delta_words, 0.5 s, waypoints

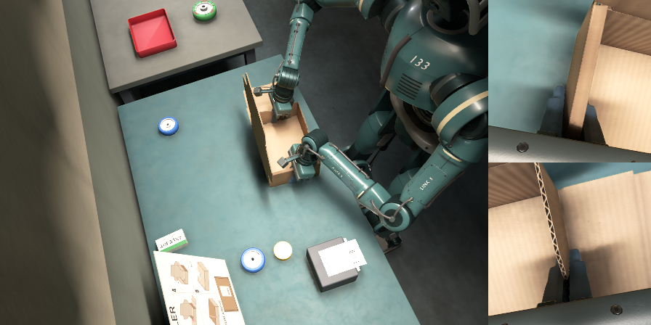R -21 1270 883, -26 96 -6, -23 0 97, 3. L 29 1265 640, -34 94 -7, -22 0 98, 14. Base. Camera 1290, -9 87 49, 100 10 0

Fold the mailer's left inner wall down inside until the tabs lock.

R right 2 down 13 away 1 tipaway 1 open 1 L left 1 down 3 near 3 tipaway 0 close 1 B500500500
